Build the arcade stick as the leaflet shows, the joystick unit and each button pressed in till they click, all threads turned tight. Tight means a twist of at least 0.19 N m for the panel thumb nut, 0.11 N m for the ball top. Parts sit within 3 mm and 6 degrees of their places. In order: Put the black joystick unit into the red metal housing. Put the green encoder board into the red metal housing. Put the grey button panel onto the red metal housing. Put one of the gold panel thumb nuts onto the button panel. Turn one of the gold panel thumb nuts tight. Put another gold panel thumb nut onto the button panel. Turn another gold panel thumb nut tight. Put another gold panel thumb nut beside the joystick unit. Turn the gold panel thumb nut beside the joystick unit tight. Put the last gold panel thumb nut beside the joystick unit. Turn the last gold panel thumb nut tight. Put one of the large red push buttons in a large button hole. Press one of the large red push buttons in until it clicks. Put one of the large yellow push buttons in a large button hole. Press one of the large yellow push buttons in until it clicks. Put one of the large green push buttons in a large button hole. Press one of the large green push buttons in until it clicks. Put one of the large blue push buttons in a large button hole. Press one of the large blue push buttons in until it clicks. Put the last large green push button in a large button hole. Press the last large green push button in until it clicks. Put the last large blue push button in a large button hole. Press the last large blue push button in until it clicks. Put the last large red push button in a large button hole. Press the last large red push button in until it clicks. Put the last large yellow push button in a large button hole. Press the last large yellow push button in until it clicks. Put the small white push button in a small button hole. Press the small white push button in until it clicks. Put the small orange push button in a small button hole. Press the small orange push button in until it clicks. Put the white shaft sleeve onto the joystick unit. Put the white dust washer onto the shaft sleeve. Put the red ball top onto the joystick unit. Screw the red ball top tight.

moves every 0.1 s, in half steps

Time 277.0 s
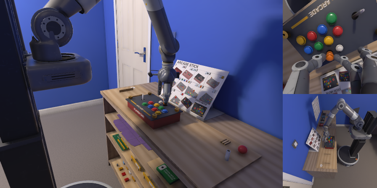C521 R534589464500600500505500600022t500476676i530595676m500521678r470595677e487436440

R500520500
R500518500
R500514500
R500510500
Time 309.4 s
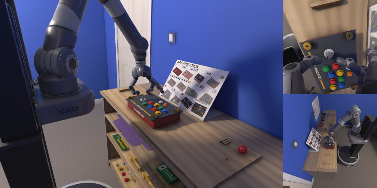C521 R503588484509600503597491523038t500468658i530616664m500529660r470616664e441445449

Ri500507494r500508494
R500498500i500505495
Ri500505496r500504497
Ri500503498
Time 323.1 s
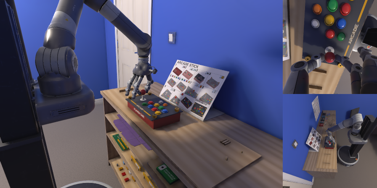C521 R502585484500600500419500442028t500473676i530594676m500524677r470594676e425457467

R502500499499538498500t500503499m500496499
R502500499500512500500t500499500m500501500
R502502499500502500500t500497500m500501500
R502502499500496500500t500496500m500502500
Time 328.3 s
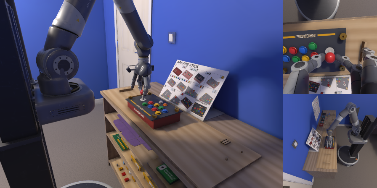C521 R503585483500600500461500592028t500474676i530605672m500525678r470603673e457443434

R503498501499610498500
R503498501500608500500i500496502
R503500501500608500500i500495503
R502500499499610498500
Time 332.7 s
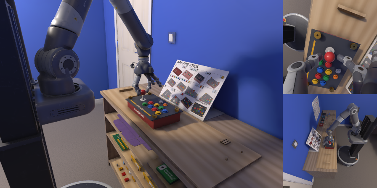C521 R503584484500600500564500577045t500465676i530625657m500533678r470624657e451443439

R500500500500390500500
R500500500500392500500
R500500500500392500500e515500486
R500500500500392500500
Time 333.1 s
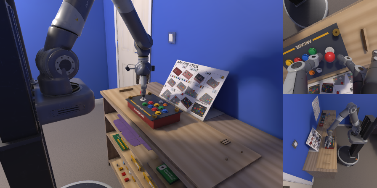C521 R503584484501600500485500599045t500465676i530625657m500533678r470624657e456443435

R500500500498392501500
R499500498498390501500
R499500498501390502500
R500502500501392502500
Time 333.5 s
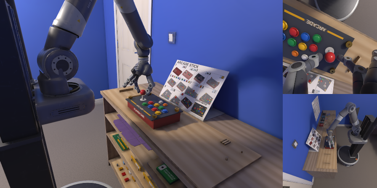C521 R503584483500600500416500554045t500465676i530625657m500533678r470624657e460443431

R500502500500392500500
R500502500500392500500
R500500500500394500500t500505500m500496500
R502500499500410500500t500506500m500495500
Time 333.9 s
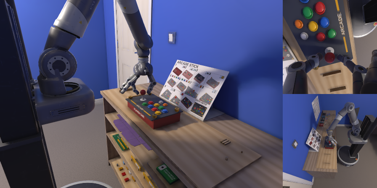C521 R503585483500600500403500474044t500465676i530625657m500532678r470624657e465444427

R500500500500430500500m500495500
R500500500500462500500t500506500m500495500
Rt500506500m500495500
Rt500506500m500495500
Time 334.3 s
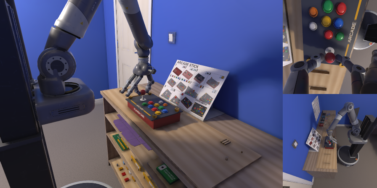C521 R503585483500600500417500444032t500472676i530625657m500527678r470624657e467444425

Rt500503499m500496499
R499500498501506502500t500507497i500495505m500489496r500496504
R499500498501528502500t500512495i500493506m500482493r500493506e489498509
R500500500500556500500t500513495i500493506m500481493r500492506
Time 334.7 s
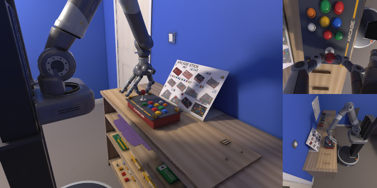C521 R503585483499600500412500452029t500473676i530621660m500525678r470621660e466444426

R498500501499582498500t500513496i500492506m500481494r500492506
R498498501500602500500i500492506r500492506
R500498500500608500500i500492506r500492505
R501500502500608500500i500492505r500492505
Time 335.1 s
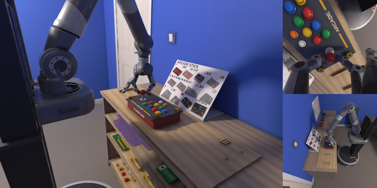C521 R503585483500600500403500522029t500473676i530612667m500525678r470611667e462443430

R501500502500610500500i500492505r500492505
R501498502499610498500i500494504r500492505
R501498502499608498500i500494504r500492505
R501500502500608500500i500496502r500492504
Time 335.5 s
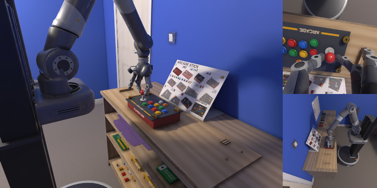C521 R502585483500600500443500582029t500473676i530604672m500525678r470603673e458443434

R503500501500610500500i500499500
R503500501500610500500
R503500501499610498500i500498501r500498501
R502500499499608498500
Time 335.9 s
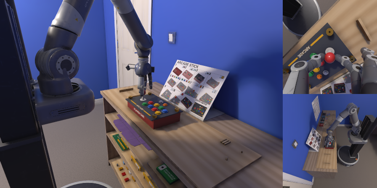C521 R502585484500600500534500594029t500473676i530602673m500525678r470596676e454443438

R503500498500608500500e475502524
R503500498500610500500
R503500498500610500500
R503500498500610500500
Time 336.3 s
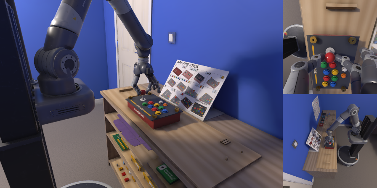C521 R503585484500600500593500537029t500473676i530599675m500525678r470595676e448444443

R502500496499610498500
R502500496499608498500
R502500496500608500500
R502500496500608500500
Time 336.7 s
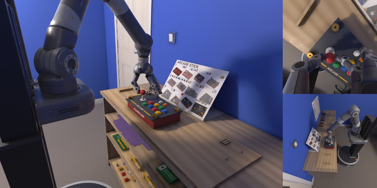C521 R503585484500600500589500455029t500473676i530599675m500525678r470595676e443445448

R501500497500610500500
R500500496498610501500
R500500496498608501500e466518537
R499500498499608498500
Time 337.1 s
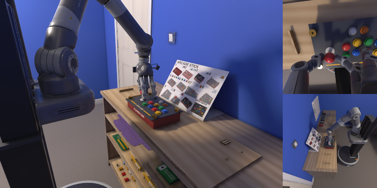C521 R503585484499600500526500403029t500473676i530599675m500525678r470595676e437448455

R499500498499610498500
R499500498500610500500
R499500498500608500500
R499500498500606500500
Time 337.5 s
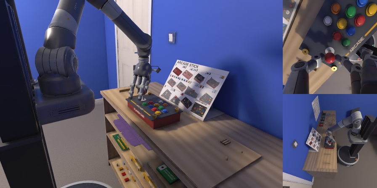C521 R503585483500600501445500417029t500473676i530599675m500525678r470595676e429453463

R499500498500590500500
R500500500498568501500t500510497i500499500m500486496
R500500500498538501500t500504499m500495499
R500500500500514500500t500499500i500501500m500501500
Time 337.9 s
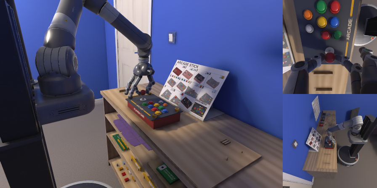C521 R503585483499600500410500456029t500473676i530598675m500525678r470595676e423459469

Rt500498500i500501500m500502500
R499500498500496500500t500496500m500503500
R499500498500472500500t500496500m500504500
R500500500500444500500t500493500i500512493m500505500r500514492
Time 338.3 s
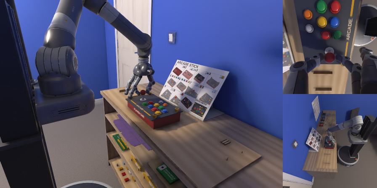C521 R503585483500600500414500450037t500469676i530599675m500529678r470595676e424458468

R500498500500416500500t500495500i500518488r500517491
R502498499500398500500t500497500i500517488r500519488
R500498500500392500500i500513489r500516489
R500498500500392500500i500509493m500501500r500512490
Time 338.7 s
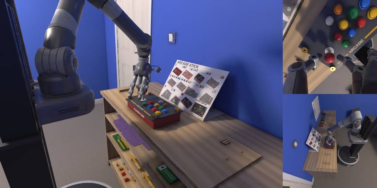C521 R503585483500600500469500405045t500465676i530618662m500532678r470616664e431452461

R500498500500392500500i500506495r500508493
R502498499501390502500
R502500499501390502500r500503498
R500500500501392502500i500504497
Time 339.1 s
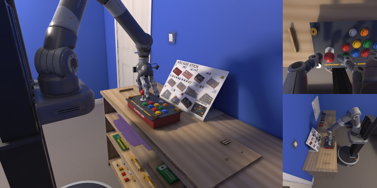C521 R503585483500600500551500414045t500465676i530621661m500533678r470624657e439447453

R498498501500392500500
R501498502500392500500i500503497
R500500500501392502500
R500500500501392502500
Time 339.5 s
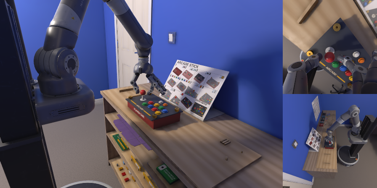C521 R503585484500600500598500481045t500465676i530625657m500533678r470625657e445445446

R499498498500392500500
R500498500500392500500
R500500500501392502500
R500500500501392502500
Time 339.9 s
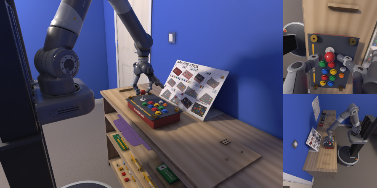C521 R503584484500600500579500561045t500465676i530625657m500533678r470625657e450443441

R500500500500392500500
R500500500500392500500
R500500500500390500500e517500485
R502500499500392500500
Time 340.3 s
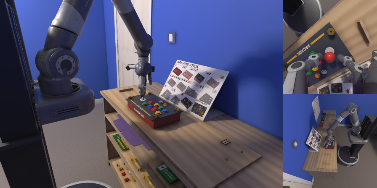C521 R503584484500600500507500600045t500465676i530625657m500533678r470625657e455443436

R499500498500392500500
R499500498500392500500
R500500500500392500500
R500500500500392500500
